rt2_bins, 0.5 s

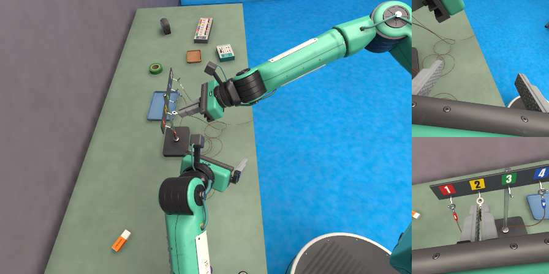R 750 213 228, 63 64 -44, 71 -70 0, 5. L 561 241 224, 29 -80 -53, -94 -35 1, 110. Camera 284 502 816, 47 -37 -80, -68 -73 -7

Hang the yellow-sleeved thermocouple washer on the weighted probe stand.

0 128 128 127 128 128 128 209 128 128 128 128 128 128 0
